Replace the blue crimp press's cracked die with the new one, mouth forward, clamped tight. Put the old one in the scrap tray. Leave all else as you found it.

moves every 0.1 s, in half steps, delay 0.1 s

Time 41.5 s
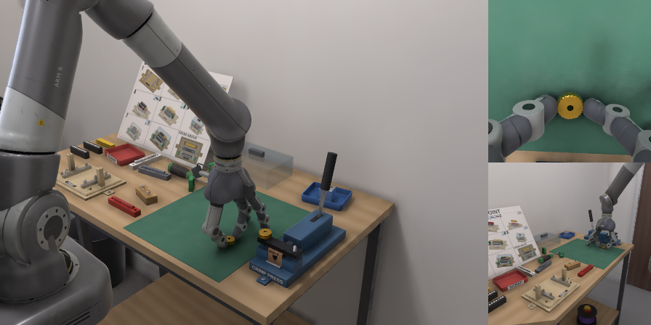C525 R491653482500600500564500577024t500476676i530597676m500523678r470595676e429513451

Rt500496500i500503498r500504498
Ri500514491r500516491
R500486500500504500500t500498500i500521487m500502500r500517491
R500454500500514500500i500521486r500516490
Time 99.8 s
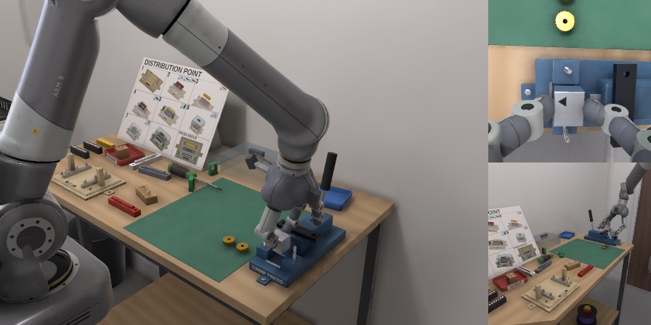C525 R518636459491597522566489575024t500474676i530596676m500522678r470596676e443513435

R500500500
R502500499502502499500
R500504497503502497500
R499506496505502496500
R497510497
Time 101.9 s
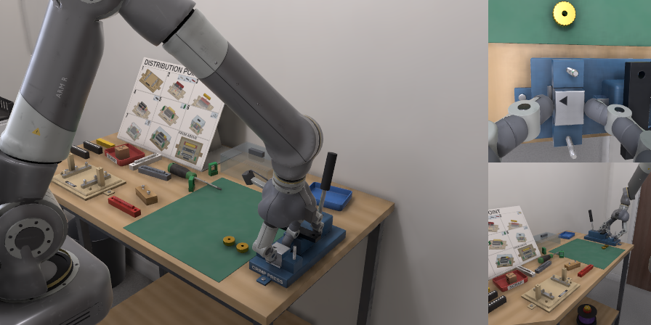C525 R518643459496596526566483573031t500471676i530596676m500525678r470596676e445513435

hold
R500502500
hold
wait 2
R497484500501500502500t500499500
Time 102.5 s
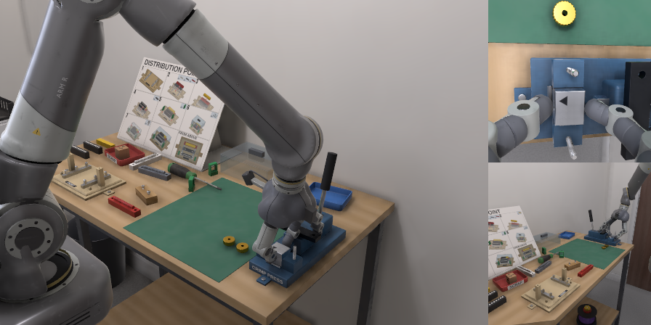C525 R518644459496596526566483573032t500471676i530596676m500526677r470596676e445513435

R500466500501504502500t500496500i500505497m500505500r500505497
R503450500503520503500t500492500i500517491m500509501r500517490
R505446506505538506500t500496500i500522486m500505501
R511458514513562510500t500490500i500520486m500511501r500516490
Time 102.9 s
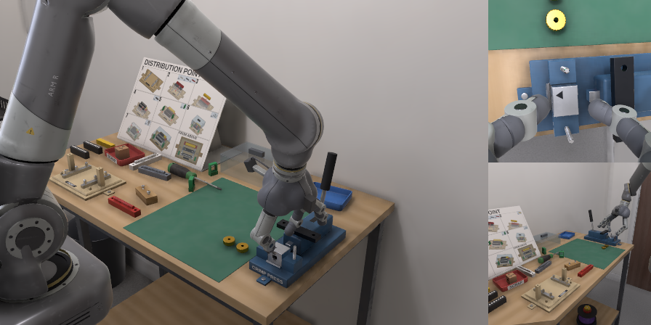C525 R518637459496596528572483568038t500468676i530601674m500529677r470600674e442512433

R518476522523584512500t500496500i500512490m500504500r500514490
R520490525529594513500t500489500i500511491m500511500r500512491
R520496525530594512500t500497500m500503500r500509493
R520500528533592509500t500490500i500508493m500510500
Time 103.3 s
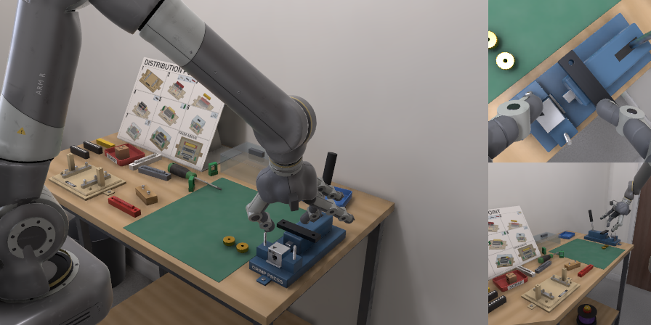C525 R522630464511590542599486504057t500459676i530620662m500539678r470622660e436509430

R519504526535586505500t500497500i500503497m500502500
R515504521533570502500t500489500m500510500
R511506517526554500500t500483500m500516500
R507506512517536499500t500478500i500503497m500522500
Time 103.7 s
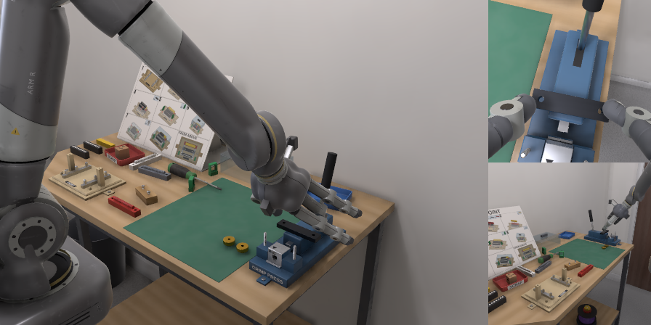C525 R527631470535579550583498445072t500452676i530622659m500547678r470625657e432508427

hold
R500500500502502499500
hold
hold
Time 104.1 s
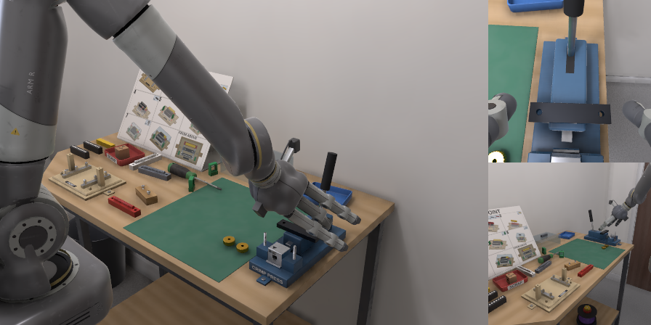C525 R528631471541577550577500436109t500433676i530622659m500566678r470625657e431508427

hold
R502524499
R505546496500496500500m500499500
R505546496
R502530496t500507500i500502498m500497500
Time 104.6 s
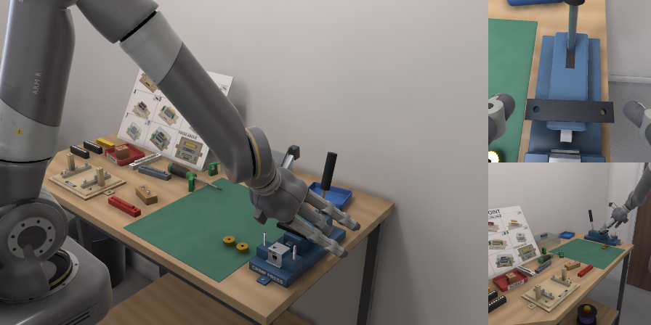C525 R528636471540577550578500437111t500432676i530622659m500566678r470625657e435509430

R499514498t500505500m500491500
R498506501500502500500m500496500
Rm500496500
R500498500t500498500
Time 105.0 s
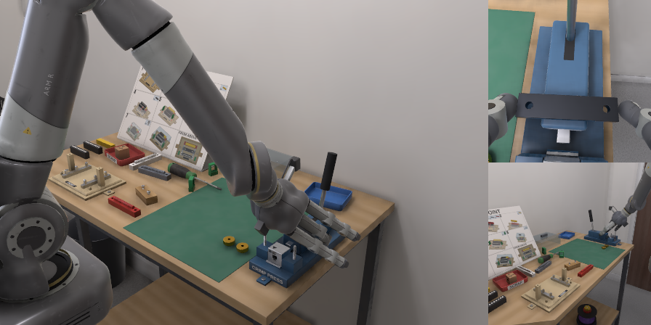C525 R528641470540577550578500437101t500436676i530622660m500560678r470625657e439511432

Rt500504501i500501499m500491500r500498502
Rt500511500i500498502m500481499r500494505
Rt500517500i500494505m500475498r500491508
R500500500500498500500i500492506r500491507
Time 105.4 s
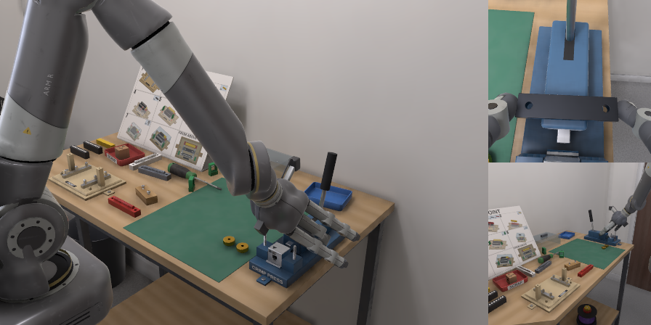C525 R528641470540577550578500437096t500437676i530620661m500556678r470623659e439511432

Rt500517499i500491506m500475497r500492506
Ri500493505r500492506
R500498500i500492505m500477498r500492505
R500486500t500514500i500492505m500480498r500492505
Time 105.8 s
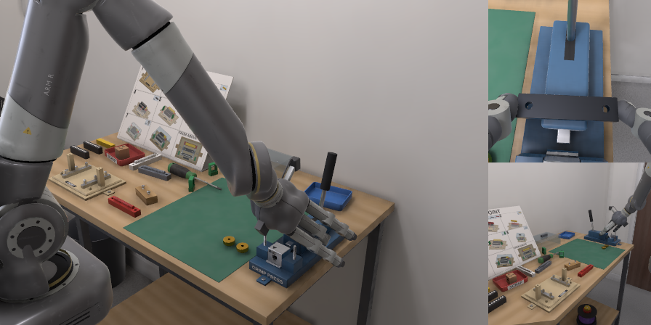C525 R528641470540577550578500438094t500438676i530611668m500556678r470613667e439511432

R499476498t500511500m500483499r500495503
R491472492t500509500i500494503m500486499r500494503
R481474480500502500500t500508500m500488499r500494503
R463482461t500507500i500496502m500489499
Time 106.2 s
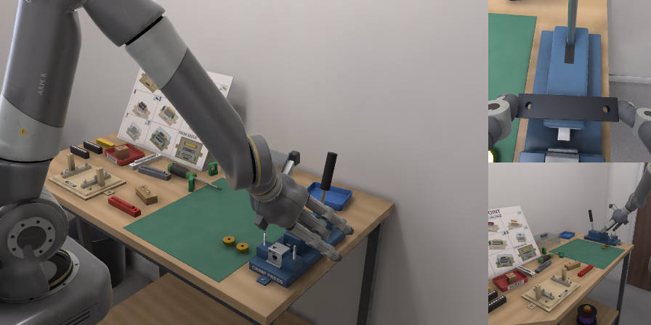C525 R528638470540577550578500437094t500438676i530604672m500556678r470605671e435509429

R449492447500502500500i500496502r500495502
R456502456500502500500i500496502m500488499r500495502
R472510472t500508500m500487499
R487508487i500497501r500497501
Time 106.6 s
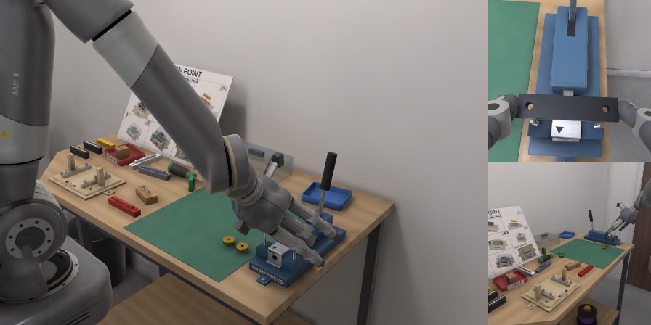C525 R519635460541576550577500436095t500438676i530598675m500557678r470598675e426506422

Rt500510500m500483499r500499501
Rt500515500i500499500m500476498
Rt500516500m500475498
Rm500475498r500499500
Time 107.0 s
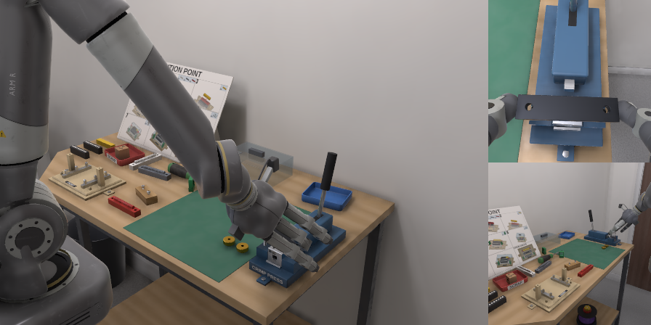C525 R517636458541577549577500436095t500438676i530595676m500556678r470596676e426506421

R500500500500502500500
R500502500500504500500
R500506500
R500508500
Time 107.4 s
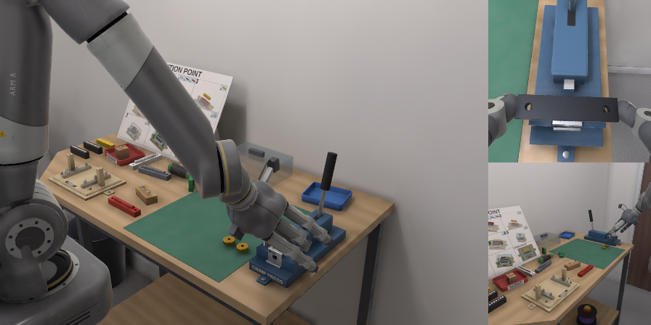C525 R517636458542577549576500435094t500438676i530595676m500556678r470595676e426506421

R500508500
R500510500
R500510500
R500510500
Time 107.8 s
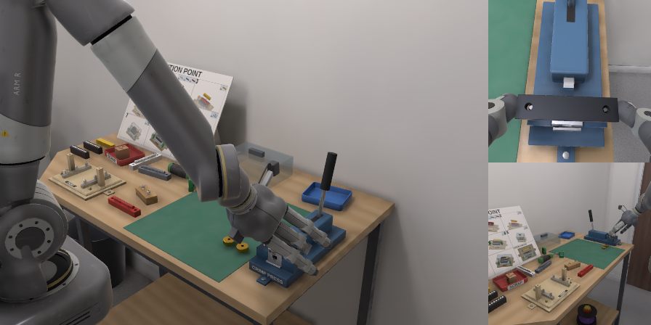C525 R517638458542577549576500435094t500438676i530595676m500556678r470595676e428507423

R500510500
R500510500
R500510500
R500510500i500499500m500477498
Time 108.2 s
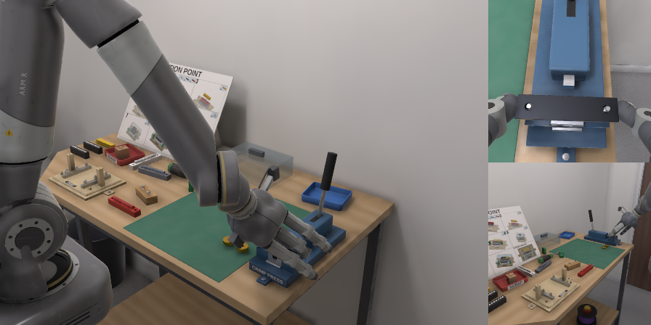C525 R517640458542577549576500435094t500438676i530595676m500556678r470595676e430507424

R500508500t500508500m500489500
Rt500499500i500501500m500500501
Rt500498500i500501500m500501500
Rt500497501m500502500
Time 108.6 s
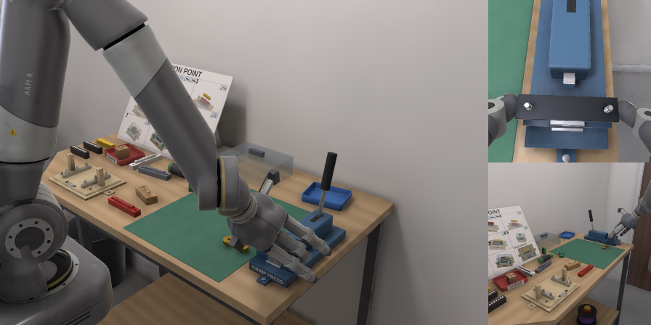C525 R517642459542577549576500435096t500438676i530595676m500557678r470595676e432508425

Rt500497501m500502500
hold
Rt500501500m500501500
R500482500499496498500t500499500i500513493m500508500r500514493
R498454501496492498500t500498499i500517491r500517491
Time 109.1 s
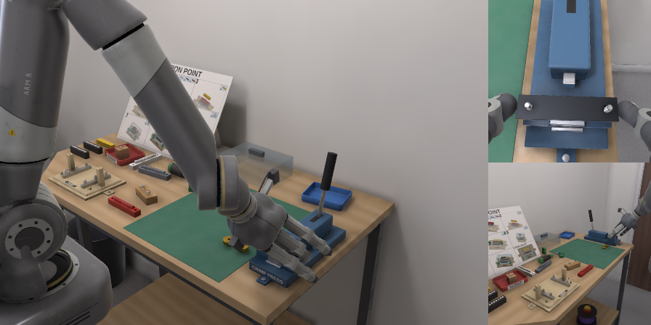C525 R517642458542577549576500435102t500434677i530596676m500559678r470595676e432508425

R494446505492486499500i500517490r500519488
R489458512487476503500i500516489r500516489
R487472516483470504500t500498500i500512491r500513490
R484482518478462505500i500510492r500509493
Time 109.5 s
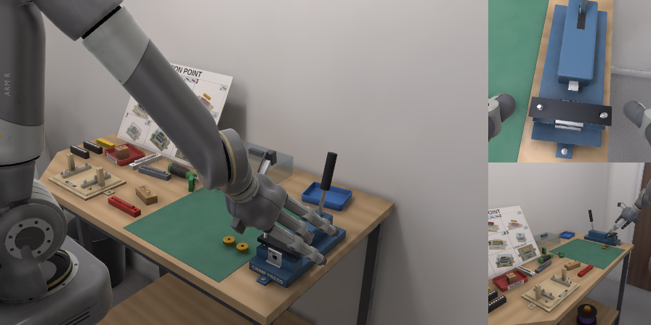C525 R516632460537579549583496444111t500433676i530614666m500566678r470614665e423506420

R479488522475456505500t500498500i500506495m500496500r500506495
R479496525473454504500t500507500m500489500
R479500525474454503500t500512500
R478500523474452503500m500489500
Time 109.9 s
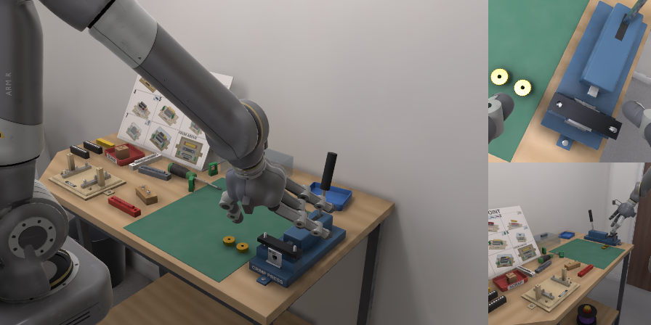C525 R512630464522587543595491469111t500431676i530623658m500565678r470624657e422506420

R478500523473452502500t500508500m500489500
R477502526473452499500t500505500m500489500
R477504526473450499500t500505500m500488500
R476510525472448500500t500507500m500488500
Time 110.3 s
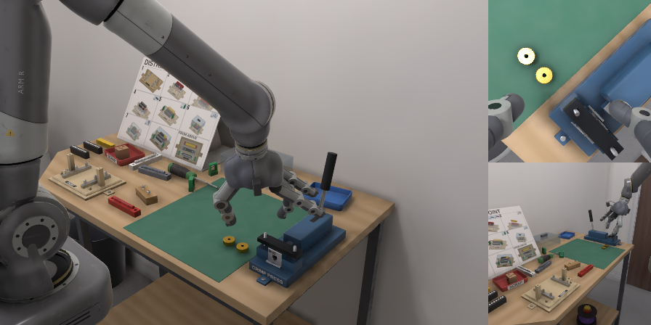C525 R506630469507596528599489513084t500442676i530624658m500549678r470625656e425506424

R478518523472448500500t500508500m500488500
R481526524473444499500t500511500m500488500
R481536521476444499500t500511500m500494500
R487548513484450500500t500512500m500494500
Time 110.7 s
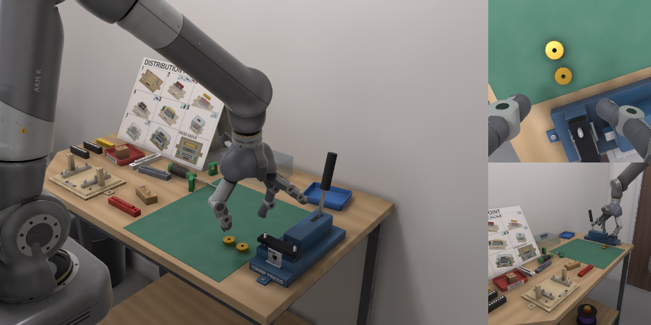C525 R501634474501600508584495554063t500450676i530624658m500536679r470625656e429508432

R494548508493458501500t500512500m500495500
R497528503497478500500t500513500
R498508501t500503499i500501499m500494499r500499501
R499500498t500507498i500498502m500488497r500495504
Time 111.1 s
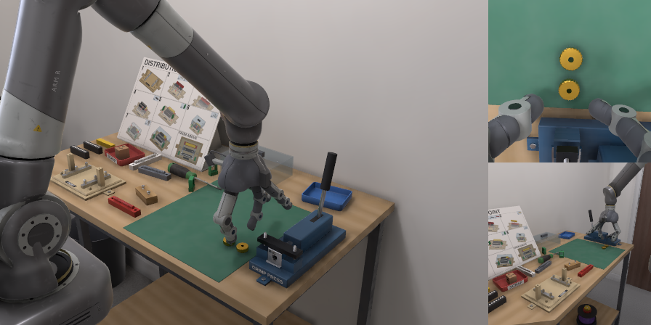C525 R499643476500600500564500577043t500463677i530624658m500529678r470625657e433510438

R502500499500500500500t500503499i500501499m500497499r500499501
R500500500t500504500i500502498m500503500r500501499
R500506500
R500532500
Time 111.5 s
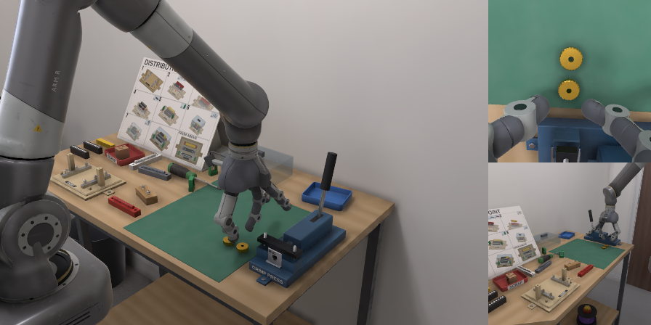C525 R499643476500600500564500577031t500468675i530623659m500522677r470623659e433510438

R500552500i500503497m500502501
R500546500
R499530498t500505500i500502498m500496500
R499514498m500495500
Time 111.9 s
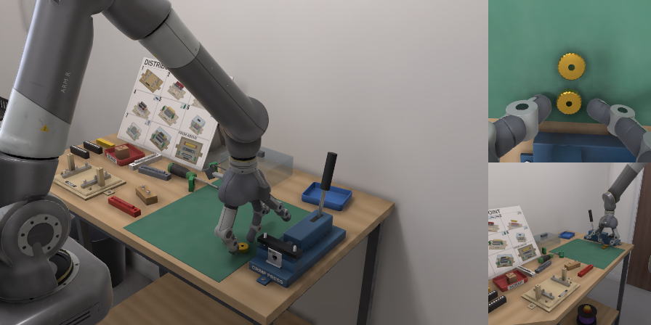C525 R499652476500600499564501577036t500469676i530623659m500528678r470625657e438513442

R500504500502502499500m500495500
Rt500505500m500496500
R501502502500500500500t500504499i500502498m500496499r500499501
R501502502500498500500t500507498i500499501m500492497r500494505
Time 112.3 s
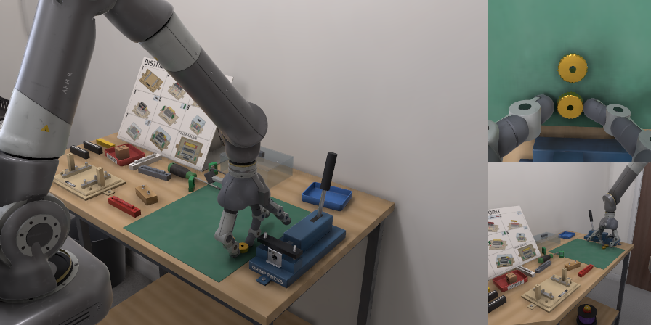C525 R499653476500600500565500576029t500472676i530622660m500524678r470625657e438513443

Rt500509497i500495504m500488496r500493506
R501502502i500492506m500490497r500493506
Ri500491507r500492506
Ri500492506r500492506
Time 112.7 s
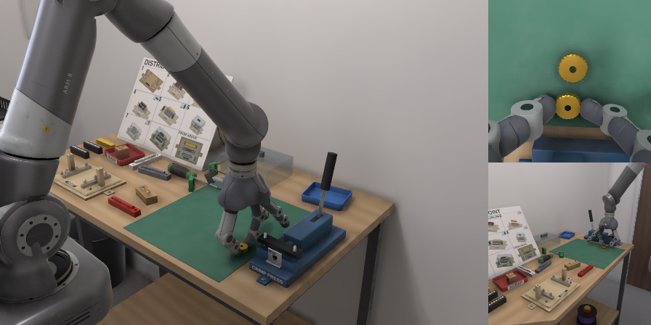C525 R499653476500600500564501577023t500474675i530618663m500520677r470620661e439513443

Ri500492505r500492506
R501498502i500496503r500492505
R501488502i500497502r500492505
R500468500i500496502r500492505
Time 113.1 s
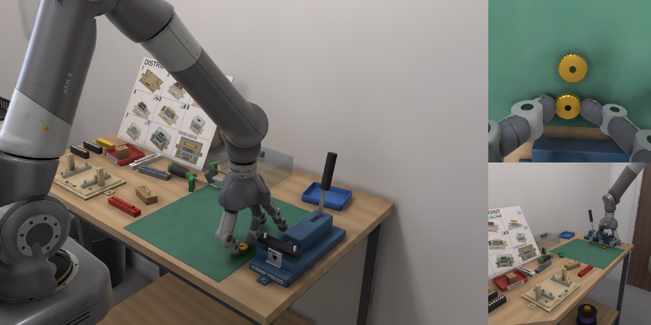C525 R499653476500600500564501577022t500475675i530607670m500520677r470610669e439513443

R500436500i500499501m500491497r500492504
R502414499500496500500i500499501
R511416491500478500500i500498501
R519432482500458500500i500500499r500496502
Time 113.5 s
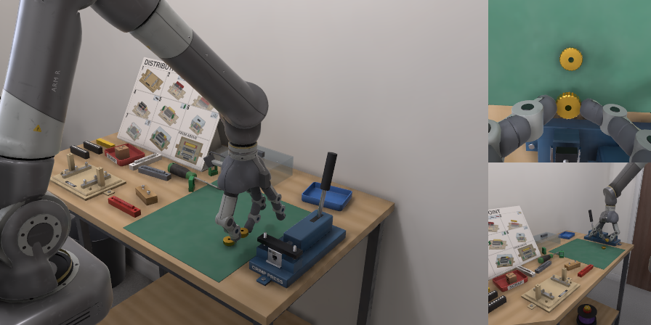C525 R499640476500600500563500578022t500475675i530607671m500520677r470600674e432510437

R529458476498438501500
R533482471498424501500
R536494471500418500500
R536498468500418500500
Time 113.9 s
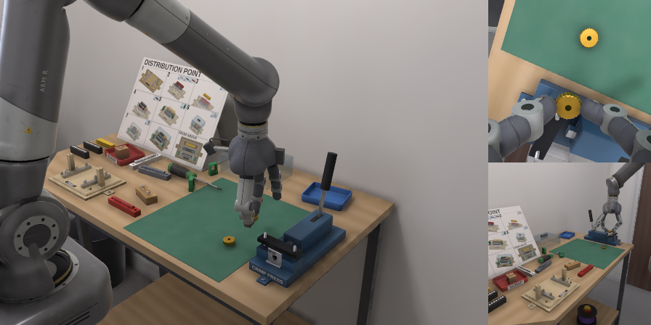C525 R504630472500600500531500595022t500475675i530601675m500520677r470596676e431508432

R537500467498418501500
R537502470497418500500
R537502470499418498500
R535502467500416500500
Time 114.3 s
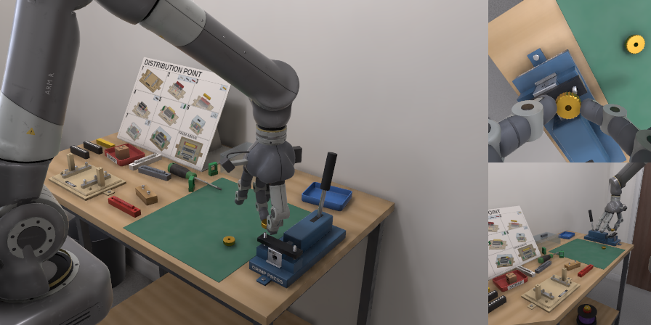C525 R513630464500600500461500592022t500475675i530601675m500520677r470596676e435510432

R536500468500416500500
R537502470502418499500
R534504469502420499500
R527512476499442498500
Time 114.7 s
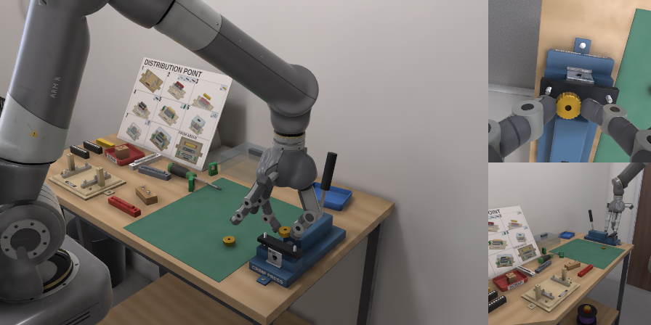C525 R521631457500600500413500549022t500475675i530601675m500520677r470596676e441511430

R514518489499468498500
R505514496500486500500
hold
hold
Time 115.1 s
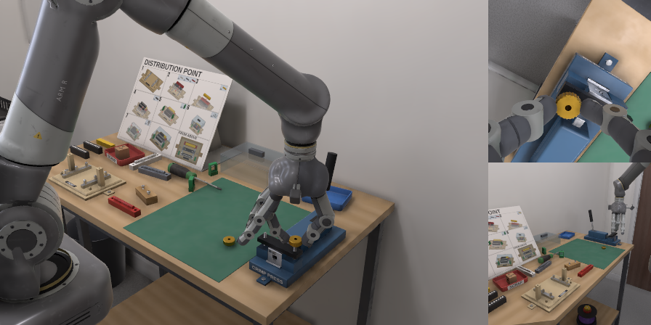C525 R525634454500600500402500521022t500475675i530601675m500520677r470596676e445512430

hold
hold
R500500503
R498502504
R500504503
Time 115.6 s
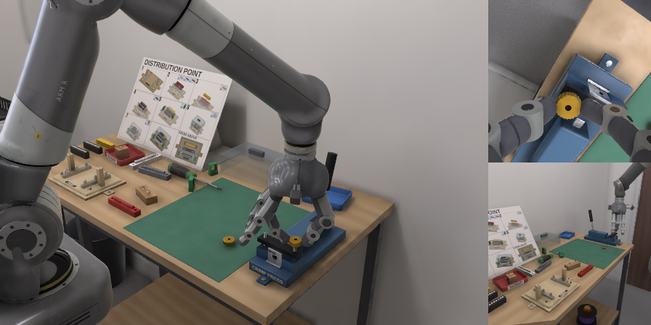C525 R525634454500600500402500521022t500475675i530601675m500520677r470596676e445512430

R500506500
R500508500
R498510501
R500508500
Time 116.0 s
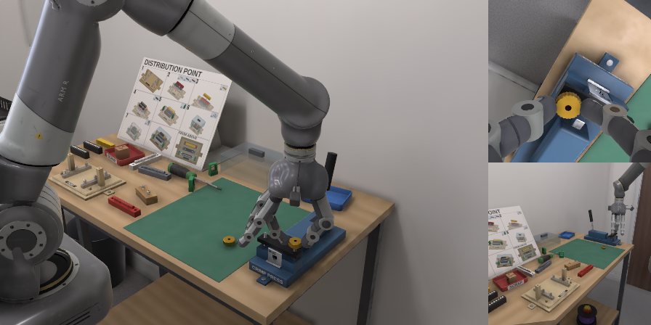C525 R525635454500600500402500521022t500475675i530601675m500520677r470596676e445513430

R500506500
R500504500
hold
hold
R498502501500542500500
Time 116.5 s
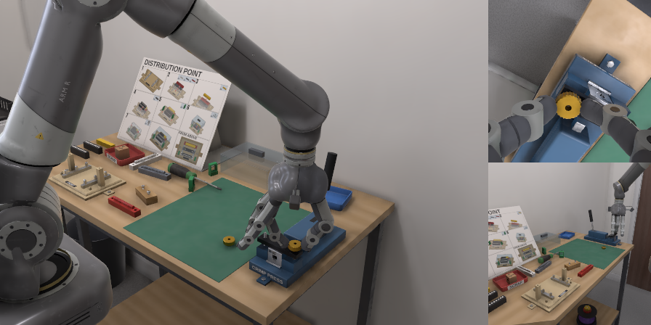C525 R525636454500600500402500521022t500475675i530601675m500520677r470596676e446513430

R498502501500586500500
R500502500500600500500
R500502500500600500500
R498502501500600500500
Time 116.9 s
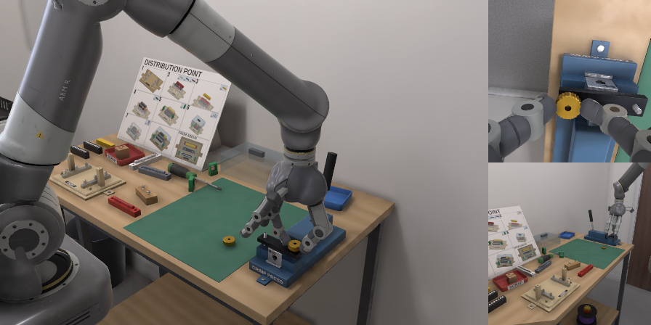C525 R525636454500600500426500567022t500475675i530601675m500520677r470596676e445513432

R497502500500602500500e494502521
R497502500500602500500
R497502500500600500500
R497500500501600502500
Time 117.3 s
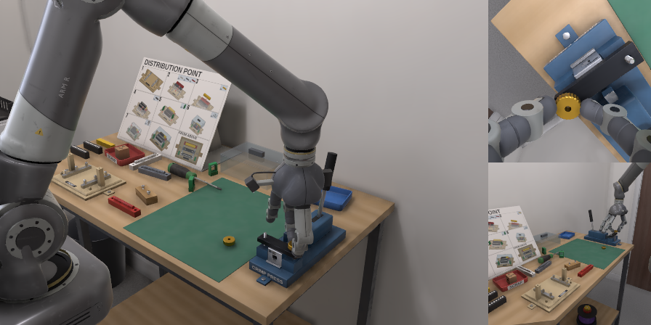C525 R525637454501600500495500600022t500475675i530601675m500520677r470596676e444513436

R496502501501600502500
R496502501500602500500
R496502501500600500500
R497502503501600502500
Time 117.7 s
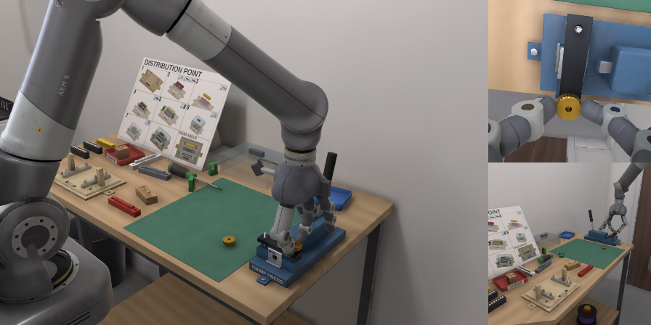C525 R525636454501600500567500574022t500475675i530601675m500521677r470596676e443514439

R497502503501602502500t500506499i500507496m500489497r500499500
R497500503498604501500e494506531
R497500503498606501500
R497502503500606500500
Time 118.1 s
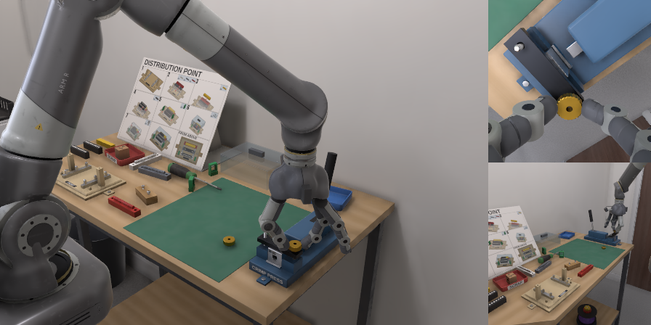C525 R525636454500600500599500515022t500476675i530603674m500521677r470595676e442515444

R497502503500606500500
R497502503500608500500
R498502504500610500500e490514542
R497502503500612500500
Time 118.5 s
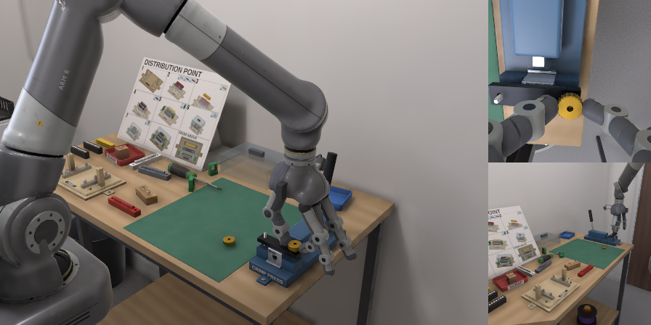C525 R525636454500600500571500429022t500476675i530607671m500522678r470595676e440516451

R498502504500612500500
R500502503500610500500
R498502501500610500500
R497502503500610500500
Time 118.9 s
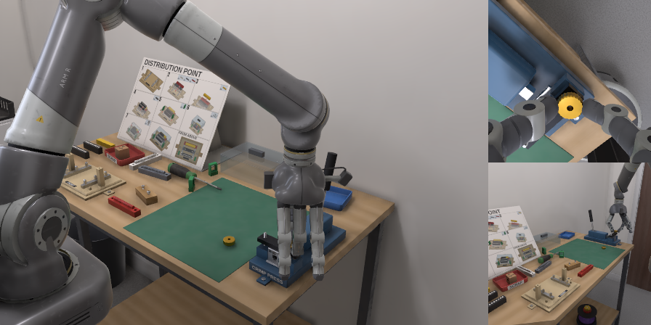C525 R525636454500600500492500400022t500476675i530607671m500522678r470595676e438521461

R500502503502610499500m500487495e492542566
R500502503500612500500
R500502503500610500500m500489496
R500502503500610500500
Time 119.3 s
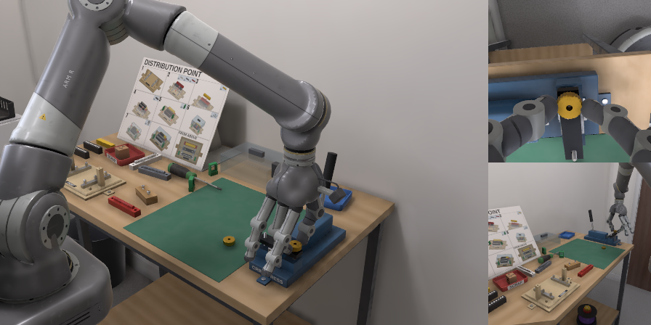C525 R525636454500600500419500441022t500476676i530607671m500521677r470595676e436529475

R498502501500610500500
R498502501500610500500
R498502501500582500500t500503499m500495498
R500502500501536502500t500501500i500501500m500501500
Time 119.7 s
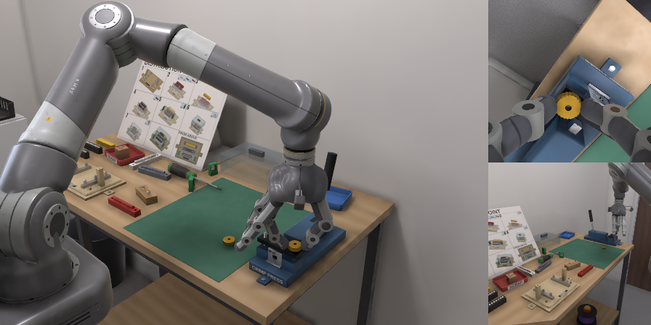C525 R525636454500600500403500523022t500475676i530607671m500520677r470595676e435543489

R500502500501478502500t500499500m500502500
R500502500500424500500t500498500m500504500
R498500501500396500500t500496500i500500501m500504500
R499498498500388500500i500500501e500430433
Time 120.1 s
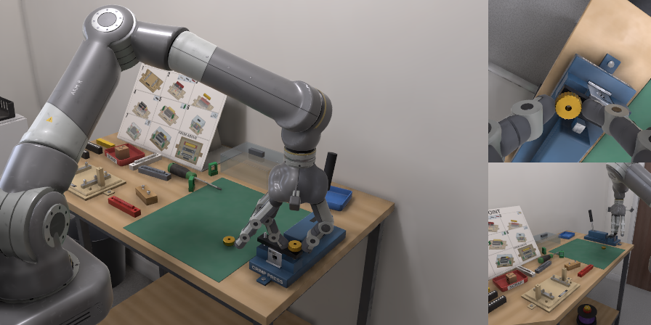C525 R525637454500600500402500521025t500474676i530607671m500522677r470595676e436541488

R502498499500388500500i500502499r500504498
R500498500500390500500i500509493m500502501r500515492
R500498500500390500500i500514490r500520489
R500498500500390500500r500520488
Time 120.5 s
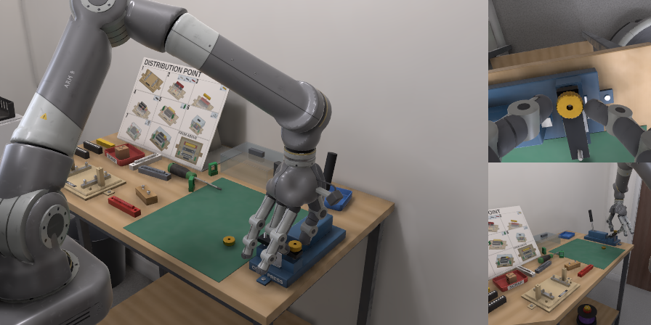C525 R525637454500600500427500432032t500470676i530610669m500526677r470599674e437528473

R500500500500390500500i500510492m500501500r500515489
R500500500500390500500i500505496r500510492
R500498500500392500500i500505496r500507494
R500498500500392500500i500505496
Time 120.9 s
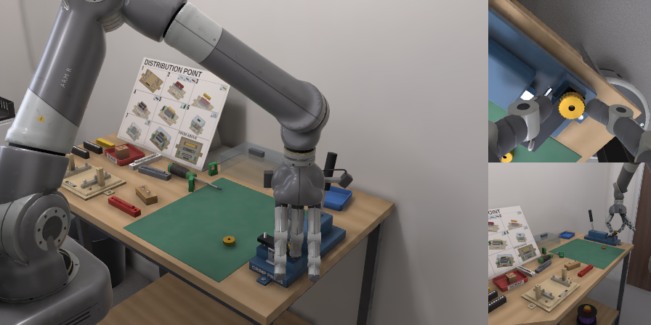C525 R525637454500600499505499400034t500470676i530619662m500527678r470620661e439520460

R500500500501390502500i500505496
R499500498501390502500
R500500500502392499500
R498500501500394500500i500502498
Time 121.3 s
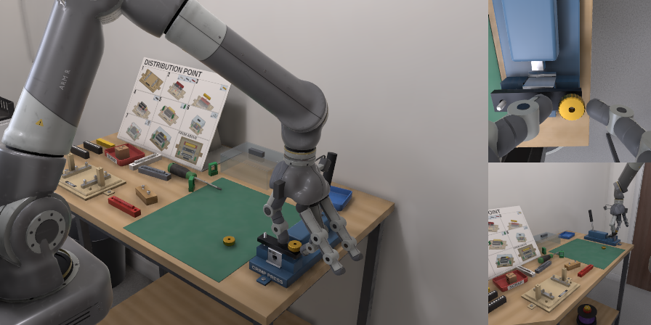C525 R525637454500600500579500438034t500470676i530623658m500527678r470625657e441516450

R499500498500396500500
R502498499500396500500
R499498498500396500500
R498500501500398500500
